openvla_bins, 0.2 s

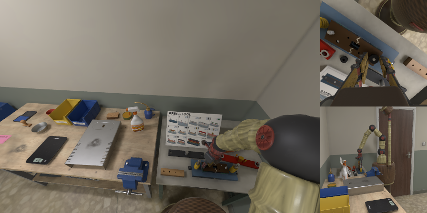R 311 392 778, 0 73 68, -86 34 -37, 33. Base. Camera 1752, 0 -73 -68

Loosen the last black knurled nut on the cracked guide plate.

128 128 128 128 183 179 31 128 128 128
